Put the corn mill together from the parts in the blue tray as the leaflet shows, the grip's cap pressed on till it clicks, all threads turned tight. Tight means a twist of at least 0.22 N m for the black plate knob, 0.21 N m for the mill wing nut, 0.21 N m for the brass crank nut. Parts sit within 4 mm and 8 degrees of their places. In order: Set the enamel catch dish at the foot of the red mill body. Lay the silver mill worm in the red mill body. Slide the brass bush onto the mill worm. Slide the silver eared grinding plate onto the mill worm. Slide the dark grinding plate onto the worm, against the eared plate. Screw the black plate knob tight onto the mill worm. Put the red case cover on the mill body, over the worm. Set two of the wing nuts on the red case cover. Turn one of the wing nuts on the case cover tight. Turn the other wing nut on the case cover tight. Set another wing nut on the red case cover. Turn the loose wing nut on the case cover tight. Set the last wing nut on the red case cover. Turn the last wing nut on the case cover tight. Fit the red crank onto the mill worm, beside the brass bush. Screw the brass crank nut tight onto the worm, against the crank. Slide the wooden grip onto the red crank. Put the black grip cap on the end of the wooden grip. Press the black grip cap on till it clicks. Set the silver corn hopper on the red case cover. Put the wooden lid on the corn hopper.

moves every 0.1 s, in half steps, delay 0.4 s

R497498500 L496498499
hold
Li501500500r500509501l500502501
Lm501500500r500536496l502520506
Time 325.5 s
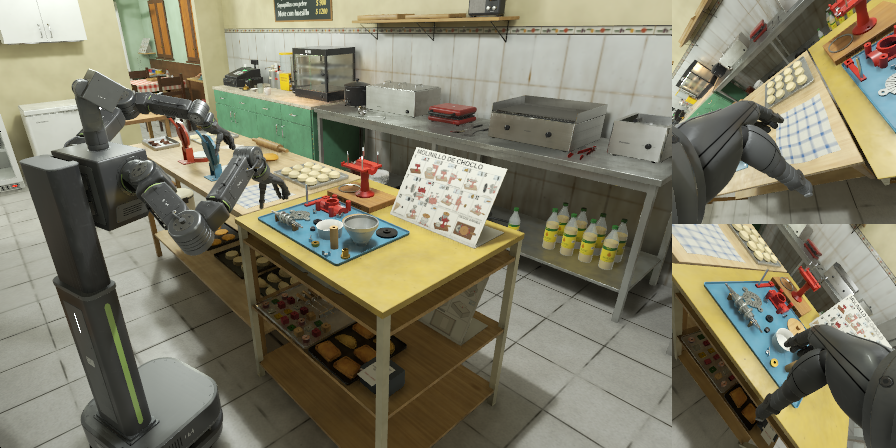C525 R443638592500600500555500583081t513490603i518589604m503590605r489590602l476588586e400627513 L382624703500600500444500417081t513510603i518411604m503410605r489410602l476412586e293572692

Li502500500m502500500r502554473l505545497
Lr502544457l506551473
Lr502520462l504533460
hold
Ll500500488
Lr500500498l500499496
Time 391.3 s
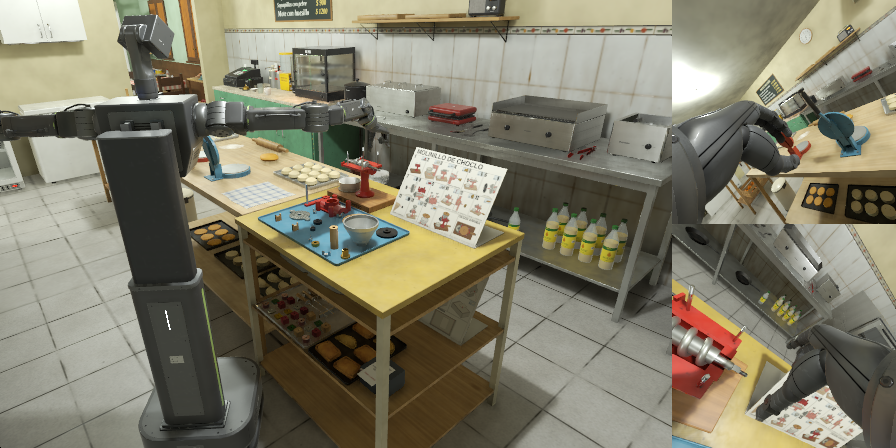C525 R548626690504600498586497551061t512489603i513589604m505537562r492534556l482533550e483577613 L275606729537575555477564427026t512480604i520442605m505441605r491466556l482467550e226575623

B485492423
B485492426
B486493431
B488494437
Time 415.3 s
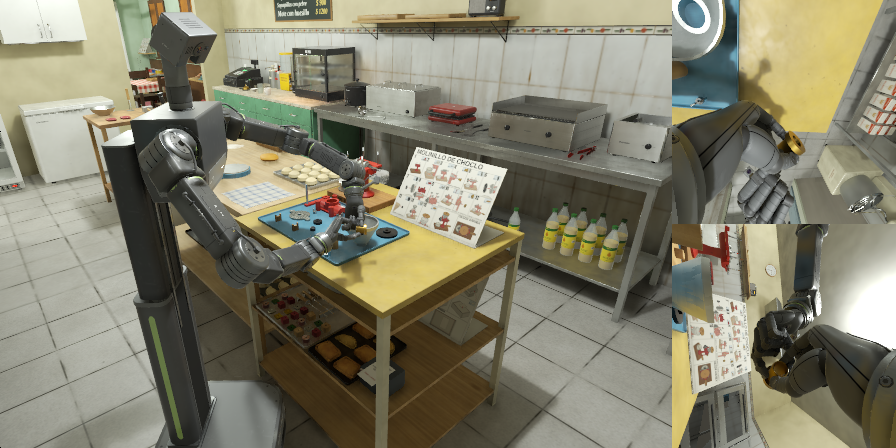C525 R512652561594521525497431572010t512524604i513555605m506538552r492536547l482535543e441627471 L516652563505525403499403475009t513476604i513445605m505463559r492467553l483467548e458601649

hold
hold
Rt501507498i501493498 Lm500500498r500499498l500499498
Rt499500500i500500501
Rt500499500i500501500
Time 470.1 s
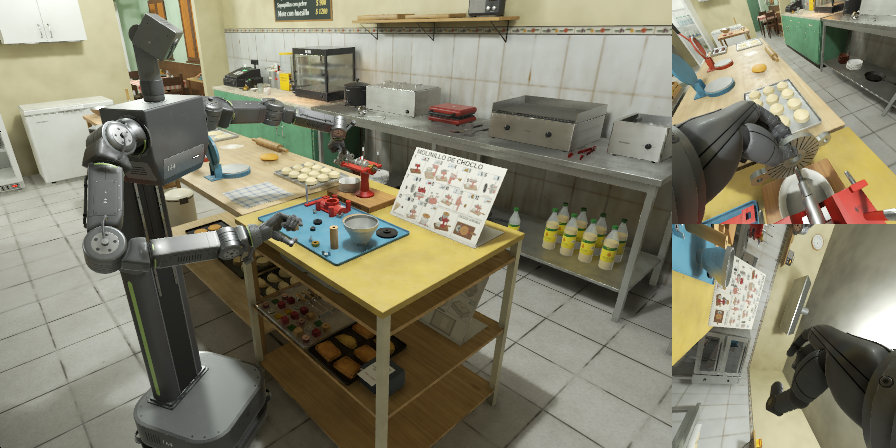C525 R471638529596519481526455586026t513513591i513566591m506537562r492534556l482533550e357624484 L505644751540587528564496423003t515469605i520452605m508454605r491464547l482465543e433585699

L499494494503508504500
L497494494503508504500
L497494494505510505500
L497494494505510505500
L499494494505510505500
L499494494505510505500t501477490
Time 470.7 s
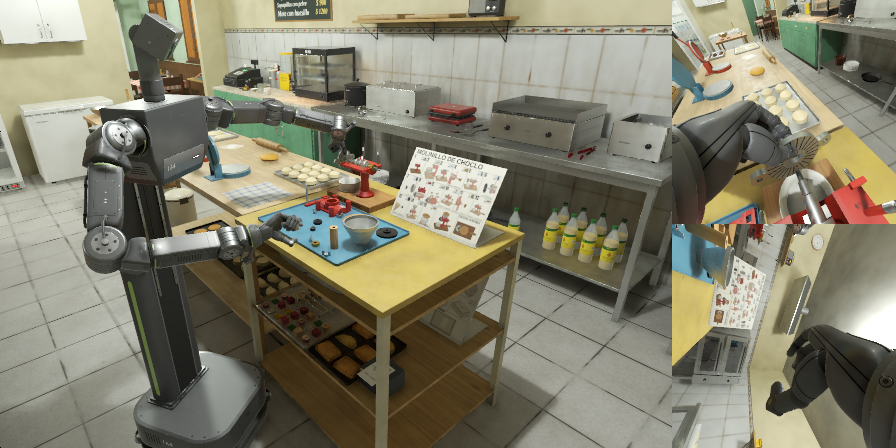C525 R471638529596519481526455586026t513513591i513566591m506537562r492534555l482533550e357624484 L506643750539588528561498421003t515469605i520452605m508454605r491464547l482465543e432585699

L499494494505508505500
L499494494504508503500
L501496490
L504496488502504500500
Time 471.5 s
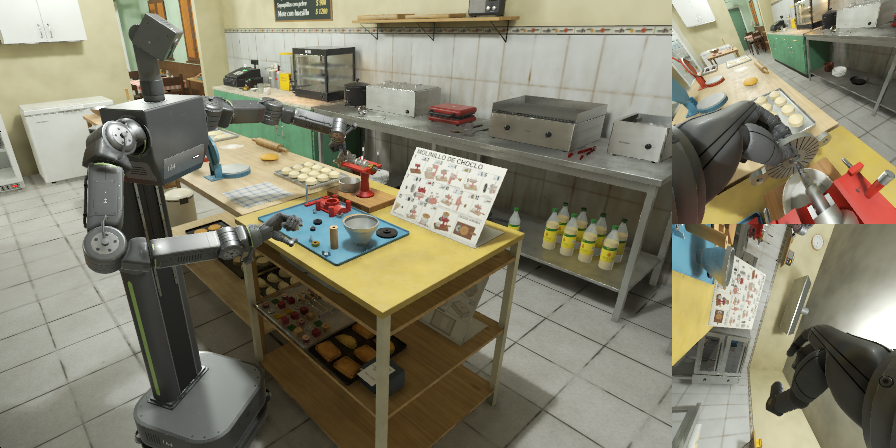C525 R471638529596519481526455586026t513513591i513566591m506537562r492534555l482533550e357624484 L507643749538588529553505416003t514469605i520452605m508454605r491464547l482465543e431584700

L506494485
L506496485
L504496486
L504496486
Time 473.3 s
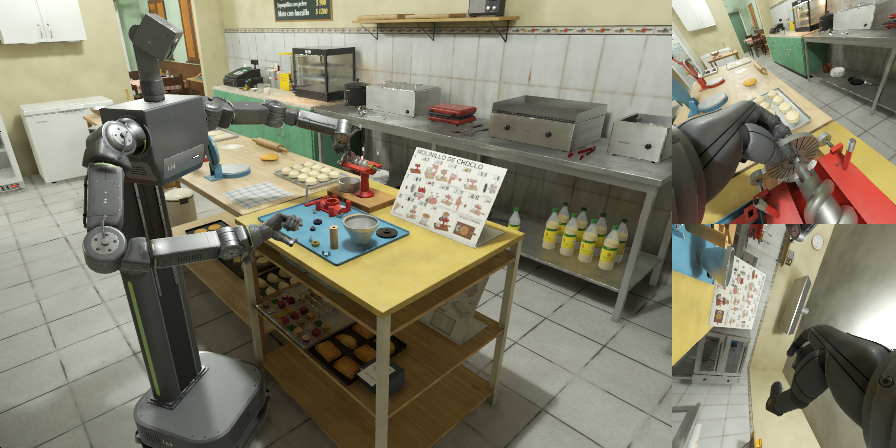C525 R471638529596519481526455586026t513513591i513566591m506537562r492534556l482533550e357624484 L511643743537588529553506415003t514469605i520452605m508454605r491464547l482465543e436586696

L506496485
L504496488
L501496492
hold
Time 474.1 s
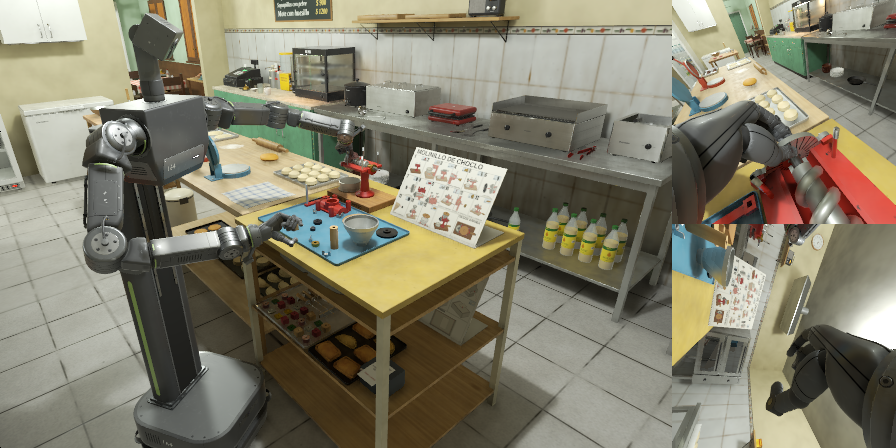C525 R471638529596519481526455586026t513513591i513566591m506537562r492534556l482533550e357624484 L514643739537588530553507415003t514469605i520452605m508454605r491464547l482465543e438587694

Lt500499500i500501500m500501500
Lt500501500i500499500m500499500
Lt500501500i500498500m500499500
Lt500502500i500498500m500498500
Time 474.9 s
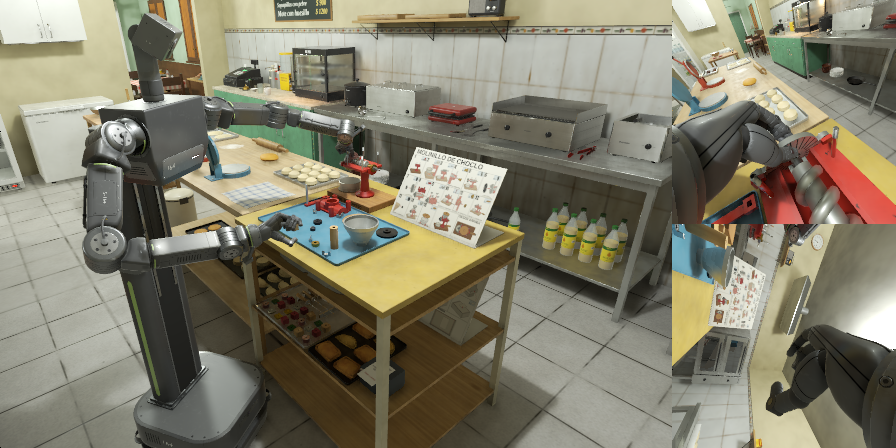C525 R471638529596519481526455586026t513513591i513566591m506537562r492534555l482533550e357624484 L514643739537588529553506415007t514471605i520451605m508452605r491464547l482465543e438587694

Li500501500m498499501r500503504l501502503
Lt499500500r500502503l501501502
Li500501500l501501502
Lr500500502
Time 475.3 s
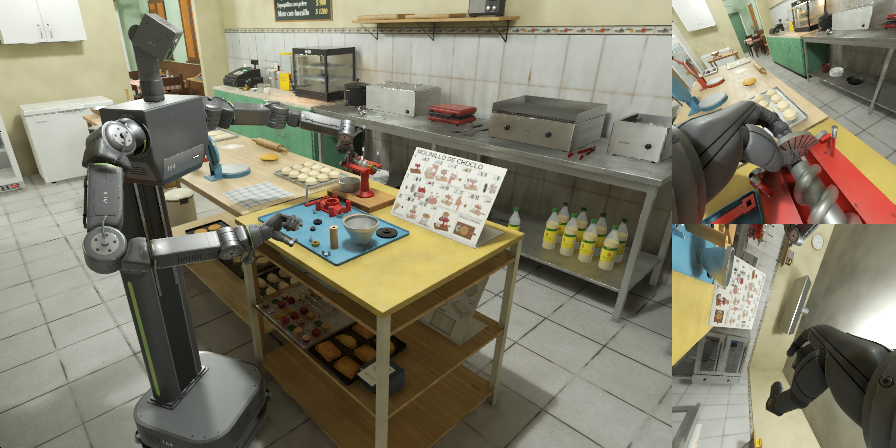C525 R471638529596519481526455586026t513513591i513566591m506537562r492534555l482533550e357624484 L514643739537588529553506415020t514476604i520443605m508444605r491465550l482466545e438587694

Ll500500501
Ll500500501
Lr500499501l500500501
L496496499
L493488495
L489476492e496482512
L486460486e487456519
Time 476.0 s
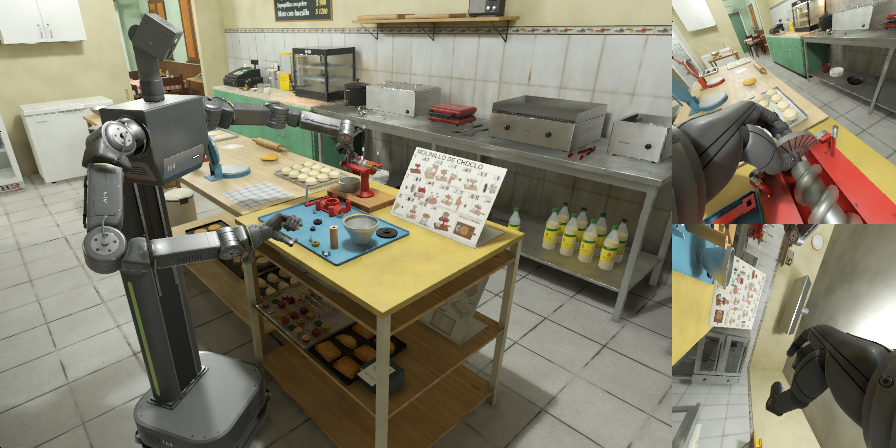C525 R471638529596519481526455586026t513513591i513566591m506537562r492534555l482533550e357624484 L514643739537588529553506415020t513477604i520445605m506444606r491467555l482468549e438587694

L478448483e487434522
Re502502500 L473448490496506497500e474438531
L473456505492512497500
L481466520485522494500
L488472531481530491500
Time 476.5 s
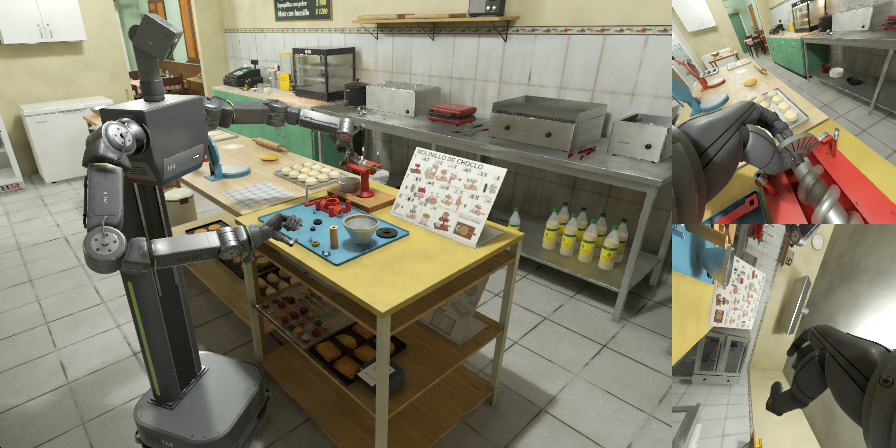C525 R471638529596519481526455586026t513513591i513566591m506537562r492534555l482533550e357624484 L514640738537588530553506415020t513477604i520445605m506444606r492466555l482468550e437584696

L493476537478538487500
L495476540476540485500
L495476540476540485500
L495476538478540485500
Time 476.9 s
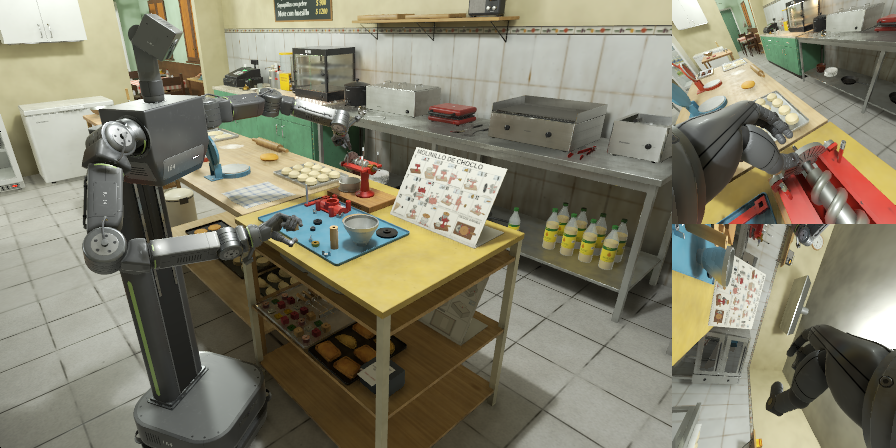C525 R471638529596519481526455586026t513513591i513566591m506537562r492534556l482533550e357625484 L510632738541588522546501411020t513477604i520444605m506444606r492466555l482468550e428575703

L493478525478542485500
L489480507480542485500
L480484469481542487500
L471488430485540488500
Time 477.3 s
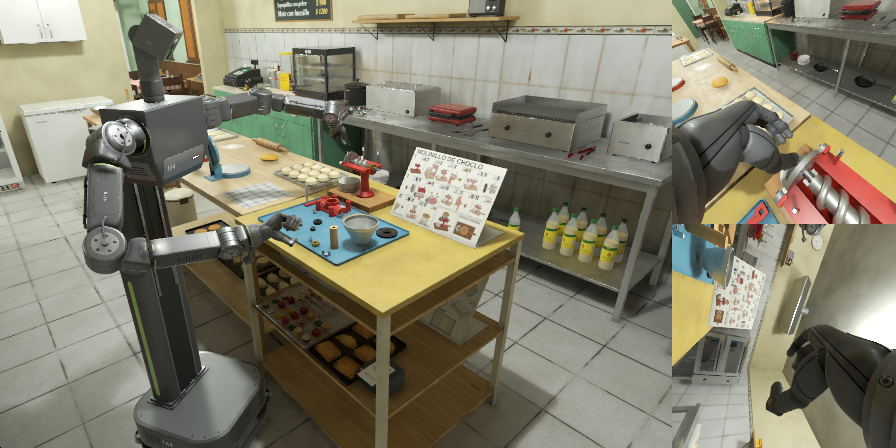C525 R471638529596519481526455586026t513513591i513566591m506537562r492534555l482533550e357624484 L510629744549587502527487405020t513477604i520444605m506444606r492466555l482468550e421575708

L465496397491536493500
L466500376497530496500
L473506365500528498500e460508509
L484512361504530499500e477508505
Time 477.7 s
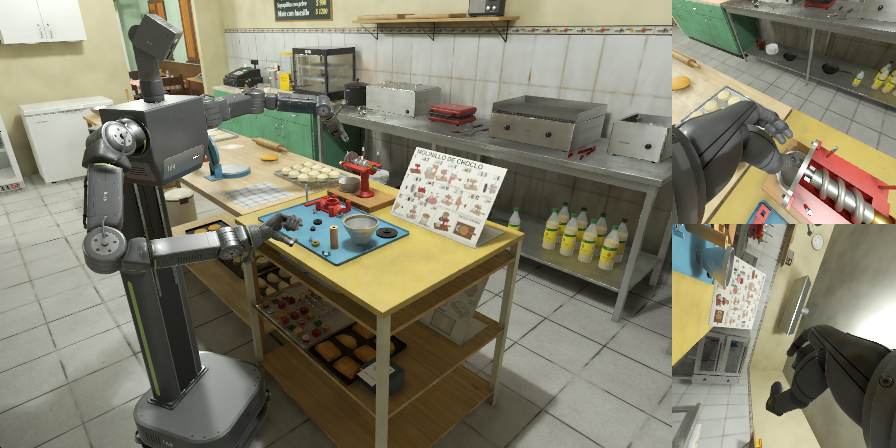C525 R471638529596519481526455586026t513513591i513566591m506537562r492534555l482533550e357624484 L509626745553582480503474403020t513477604i520444605m506444606r492466555l482468550e413576711

L502518361506534499500
L516524365508538499500
L533528369510540499500
L545530373514544500500
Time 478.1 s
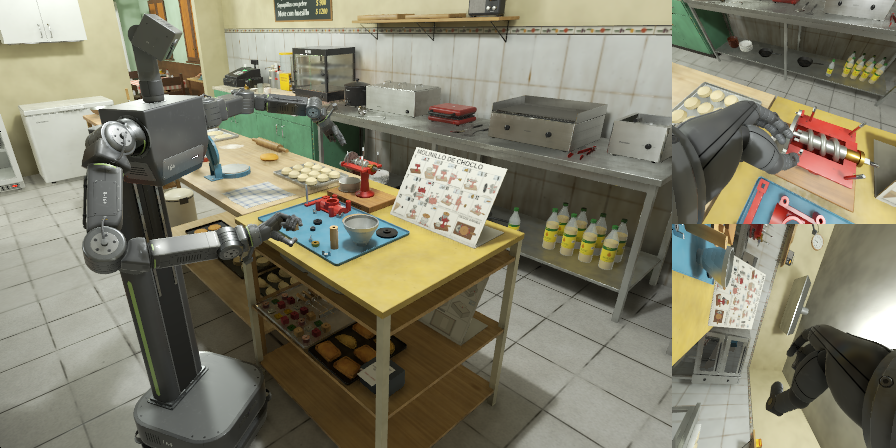C525 R471638529596519481526455586026t513513591i513566591m506537562r492534556l482533550e357624484 L504626726551580468484472405020t513477604i520444605m506444606r492466555l482468550e402577715

L554532378516546500500
L558532381516546498500
L560532383516546498500
L560532383516546498500
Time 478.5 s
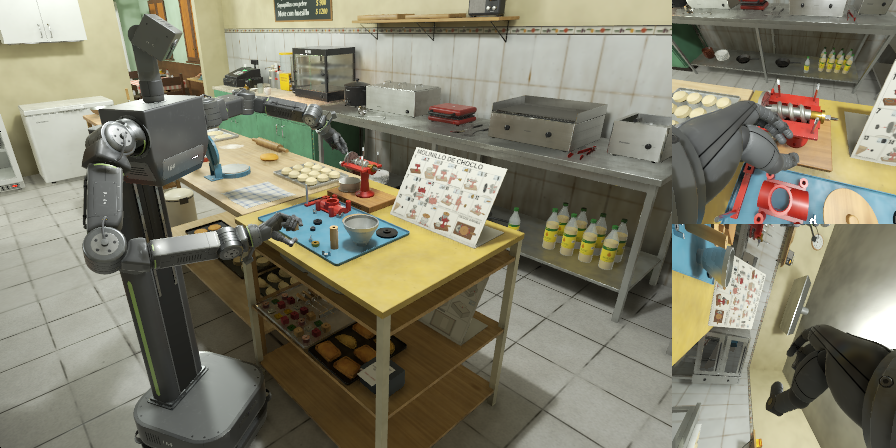C525 R471638529596519481526455586026t513513591i513566591m506537562r492534555l482533550e357625485 L507631701543581461462478410020t513477604i520444605m506444606r492466555l482468550e408576713

L560534385516546498500
L562534385516544498500e593500438
L562532383516544498500
L562530383516544498500
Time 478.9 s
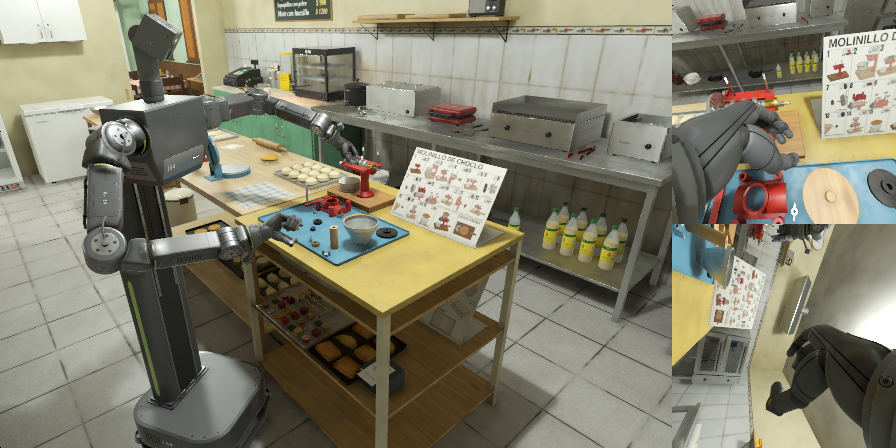C525 R471638529596519481526455586026t513513591i513566591m506537562r492534556l482533550e357625485 L516636683534585459442485420020t513477604i520444605m506444606r492466555l482468550e418576709

L562532383518546498500
L562532385518546498500
L557528392517542496500
L549524404513536496500e562512409
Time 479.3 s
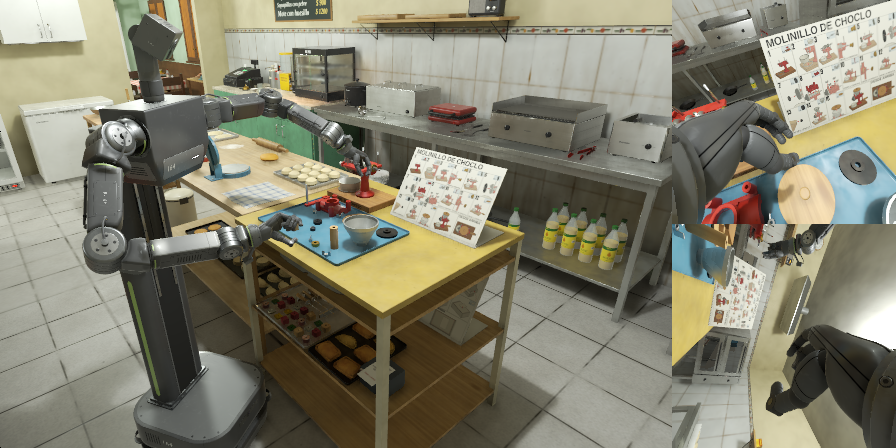C525 R471638529596519481526455586026t513513591i513566591m506537562r492534555l482533550e357624485 L526642664524588460423492437020t513477604i520444605m506444606r492466555l482468550e434576699

L538518426510528497500
L527510449508520497500
L514504472
hold
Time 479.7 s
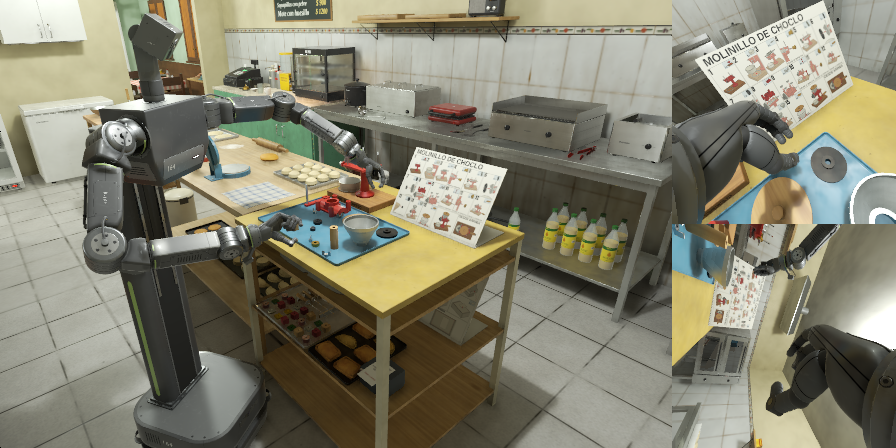C525 R471638529596519481526455586026t513513591i513566591m506537562r492534555l482533550e357624485 L537648646514592464409498458020t513477604i520444605m506444606r492466555l482468550e447578685

hold
hold
hold
hold
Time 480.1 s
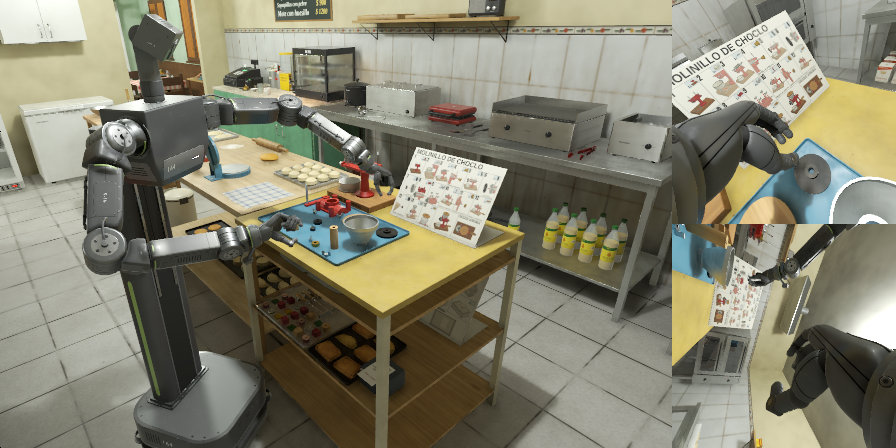C525 R471638529596519481526455586026t513513591i513566591m506537562r492534555l482533550e357625484 L542651635510594467404501472020t513477604i520444605m506444606r492466555l482468550e453580674

hold
hold
L496498501
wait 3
L498498500
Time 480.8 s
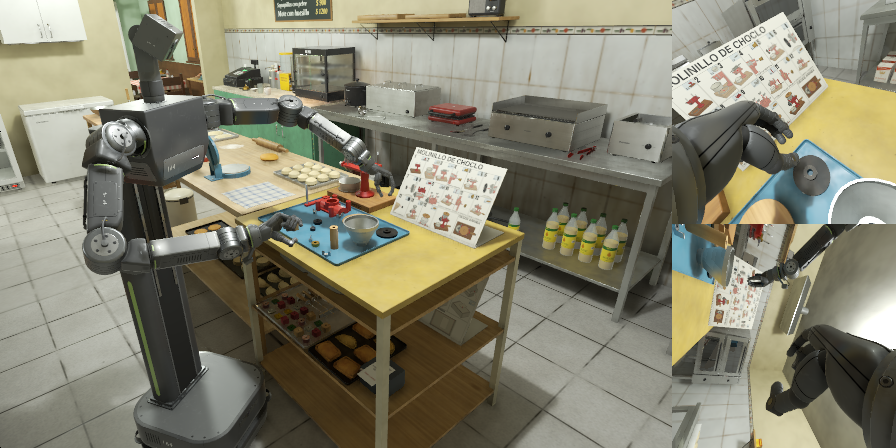C525 R471638529596519481526455586026t513513591i513566591m506537562r492534555l482533550e357625484 L542651635511594467404501472020t513477604i520444605m506444606r492466555l482468550e453580674

Lt500503501i500496501m499503498
Lt500512502i498485502m498512489
Lt500524501i496475501m499518475
Lt500528499i496473498m500515465
Lt500522497i495481496m501506472
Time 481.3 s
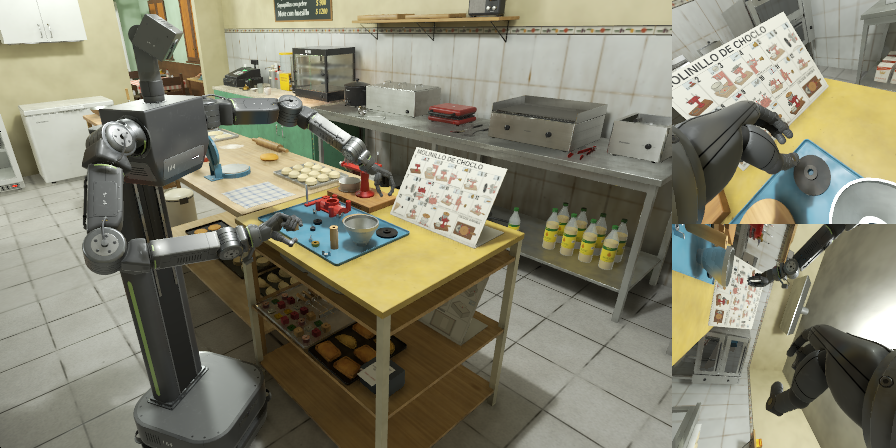C525 R471638529596519481526455586026t513513591i513566591m506537562r492534555l482533550e357625484 L542651635511594467404501471020t513477604i520444605m506444606r492466555l482468550e453580674

Li496491497m501502486
Lm500501495
Lm500500496
hold
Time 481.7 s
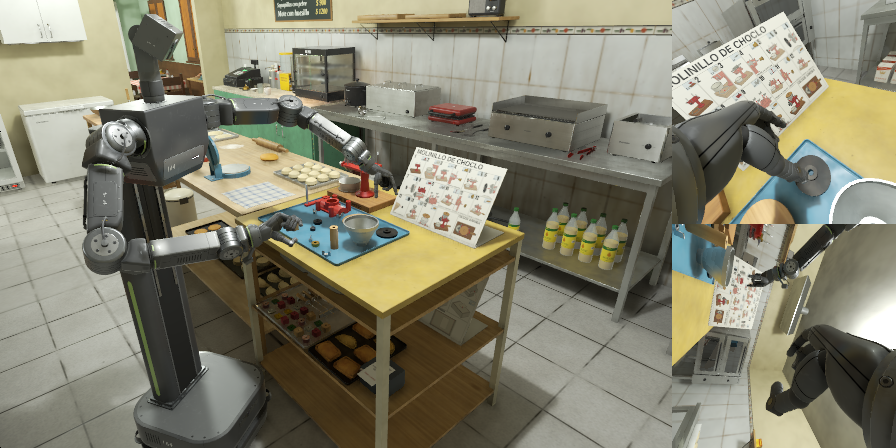C525 R471638529596519481526455586026t513513591i513566591m506537562r492534555l482533550e357625484 L543651635511594467404501471050t513503605i516417606m505463574r492466555l482468550e453580674

R498500500 L496500499
R496510499e502510500 L496510499e503514496
R496526499e502526500 L496526499e503530496
R496544499e504542501 L496544499e503546494
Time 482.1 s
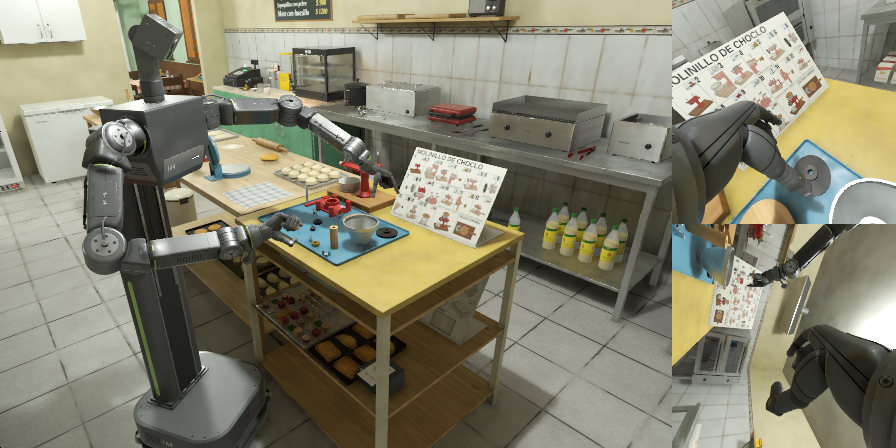C525 R471638529596519481526455586026t513513591i513566591m506537562r492534556l482533550e357625484 L543651635511594467404501471060t513510603i513411604m505464564r492466555l482468550e453580674

R498558500e506550499 L498558500e503558492
R498564500e506554499 L498564500e503562492
R498562500e506556501 L498562500e503562494
R498556500e504556501 L496556499e503560496
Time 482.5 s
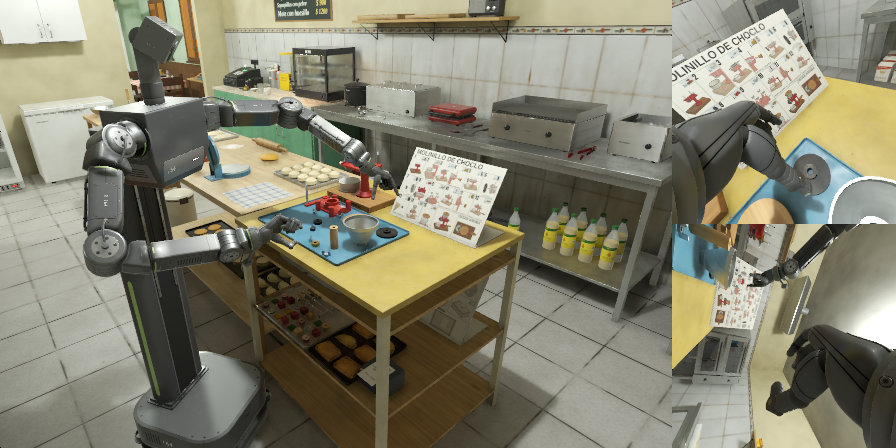C525 R471640529596519481526455586026t513513591i513566591m506537562r492534556l482533550e357626484 L542654635511594467404501471060t513510603i513411604m505463563r492466555l482468550e453582674

R498552502e504556501 L496550499500500500500e501556496
R496554501e504556501 L496552499e503556496
R498550500e502556500 L496548499e502554498
R498538500e500554502 L498538500e500548500
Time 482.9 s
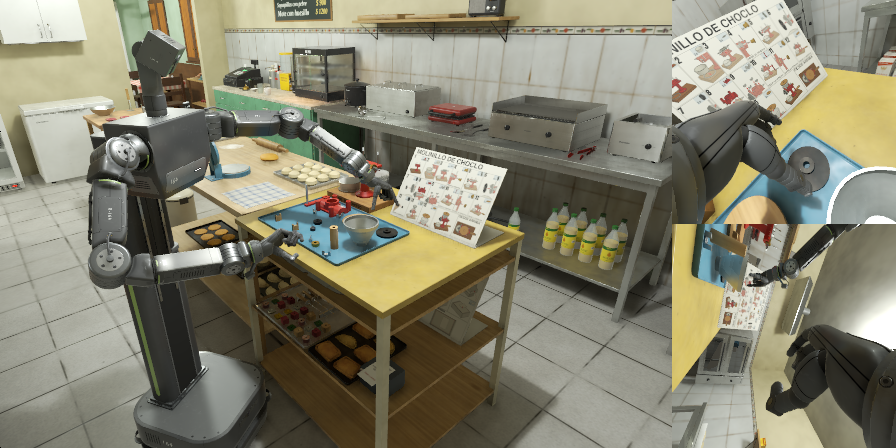C525 R471651529596519481526455586026t513513591i513566591m506537562r492534556l482533550e357635484 L543665635510594467404501472060t513510603i513411604m505463563r492466555l482468550e453591674

R498520500
hold
hold
hold
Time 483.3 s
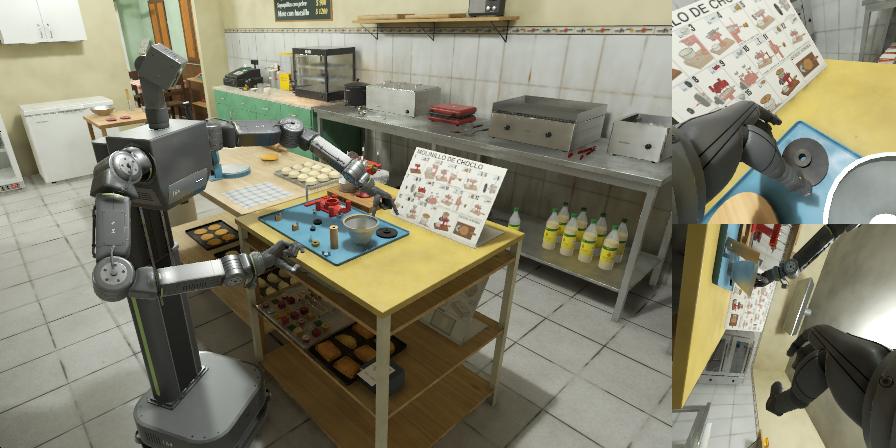C525 R471660529596519481526455586026t513513591i513566591m506537562r492534556l482533550e357644484 L542674635510594467404501472060t513510603i513411604m505463563r492466555l482468550e453600674

hold
L496500497t500498501i500501500
L496502497t500491500i499506501
L496502497500502502500t500488496i499510497
Lt500489494i500511491
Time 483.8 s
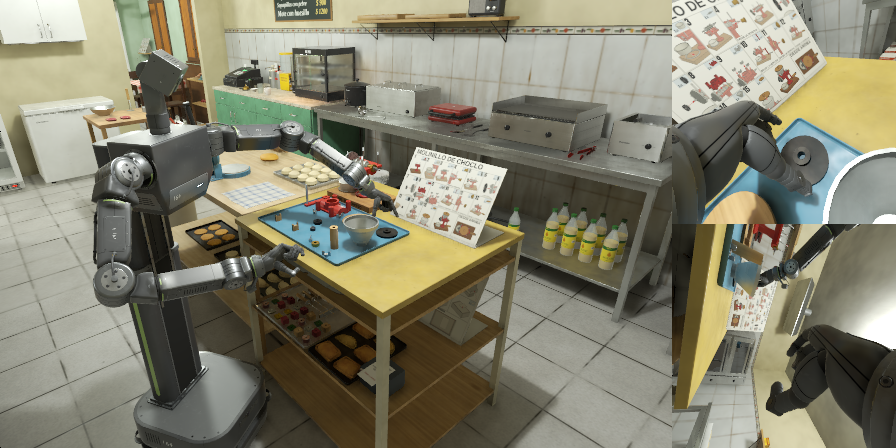C525 R471662529596519481526455586026t513513591i513566591m506537562r492534555l482533550e357649485 L543675635510594467404501472060t513510603i513411604m505463563r492466555l482468550e453604674

Li501509488
Li501509488
Lt496506494i500508494
Lt499504490i500504497
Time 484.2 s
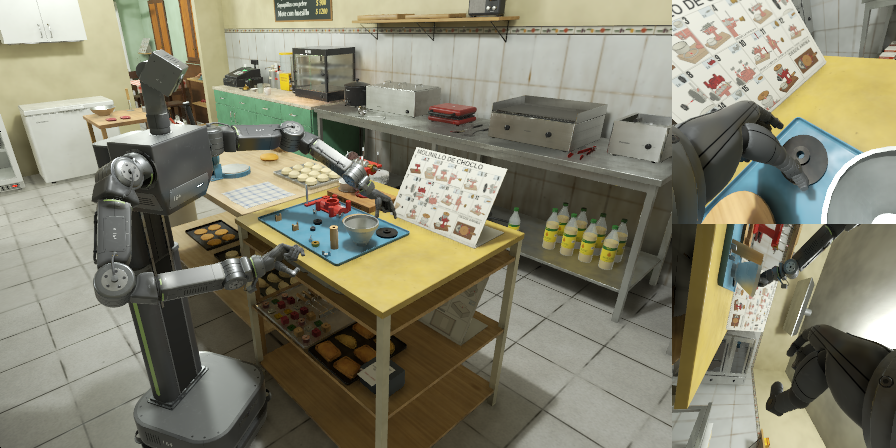C525 R471662529596519481526455586026t513513591i513566591m506537562r492534555l482533550e357649485 L542676635509594467404500472040t511497602i512424603m505463563r492466555l482468550e453604674

Lt499500488i500503500
Lt500492491
Lt500499500i500503499m500500499
Lt500495500i501506498m500500498r500500499l500499499
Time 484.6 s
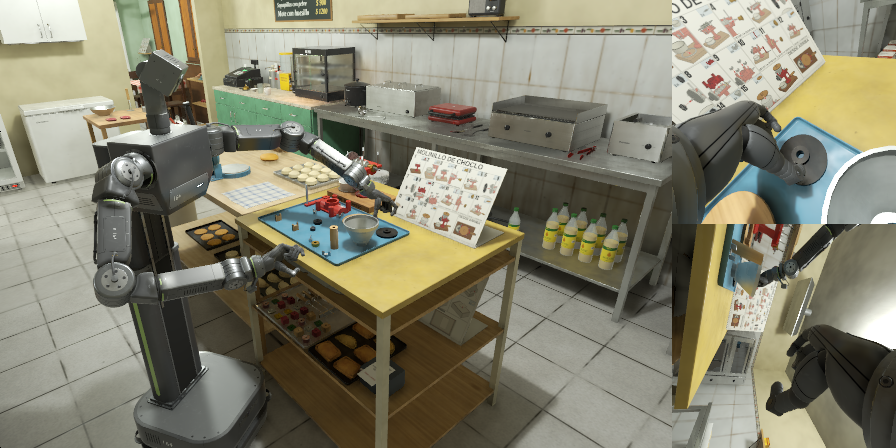C525 R471662529596519481526455586026t513513591i513566591m506537562r492534556l482533550e357649485 L542676635509594467404500472033t513494601i513434592m505463563r492466555l482468550e453604674

Lt500501499i500499500m500501500r500500501l500500501
L498506498t500499497i500498501m500500501r500500501l500500501
L500514498t500499497
L503532496t501498498
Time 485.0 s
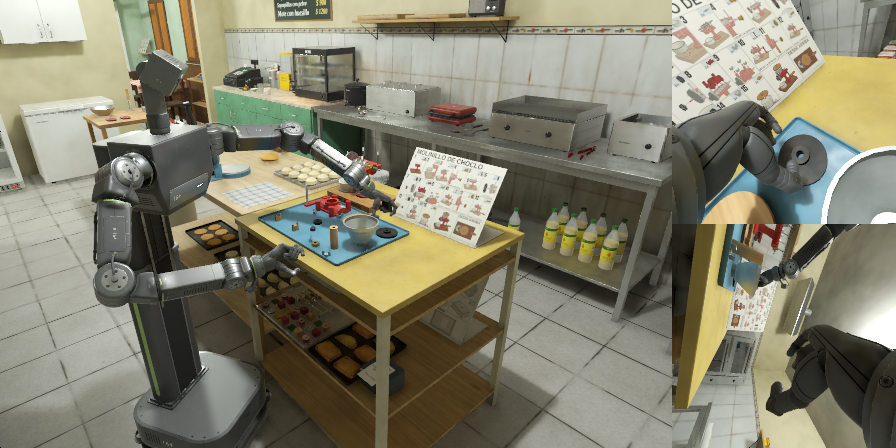C525 R471662529596519481526455586026t513513591i513566591m506537562r492534555l482533550e357649485 L542676635509594467404500472028t513490594i513436591m505463562r492466555l482468550e453604674

L505548495t501497499
L505556493500498498500t500498500
L503554490t500499500
L501544492
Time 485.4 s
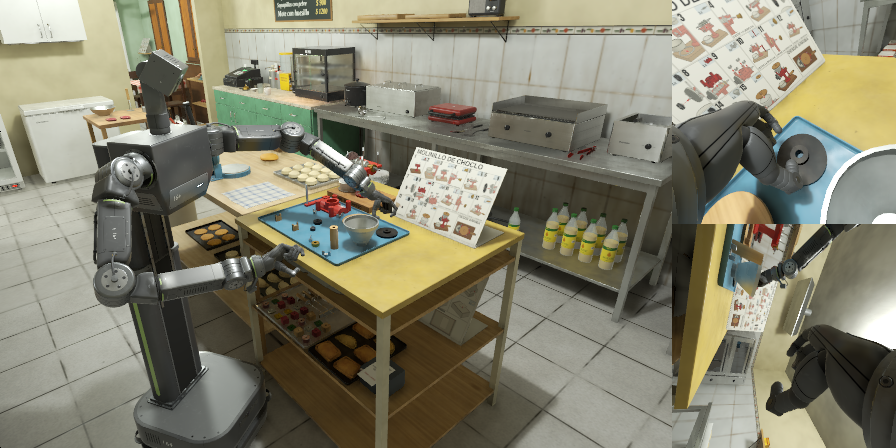C525 R471662529596519481526455586026t513513591i513566591m506537562r492534555l482533550e357649485 L543677635509594467404500472027t513489591i514436592m505463563r492466556l482467550e454605673

L499534496
L497524496
L497520496
L496514497500500500500
